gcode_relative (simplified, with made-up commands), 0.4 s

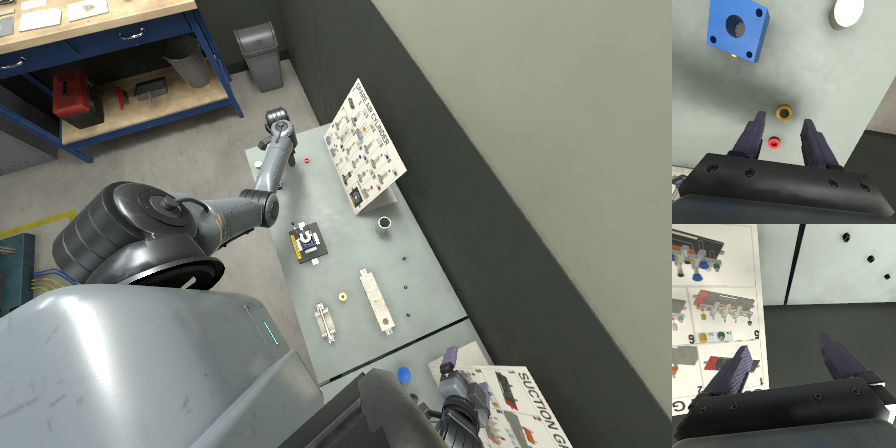R 363 -300 203, 71 0 -71, 0 100 0, 94. L 380 629 58, 0 0 -100, 26 97 0, 50. Base. Head 53 71. Camera 191 42 880, 19 26 -95, 80 -60 0

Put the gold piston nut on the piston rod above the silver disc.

T1 G91 G1 X-0.2 Y0.2 Z-6.8
T2 G91 G1 X0.8 Y-0.4 Z-7.4
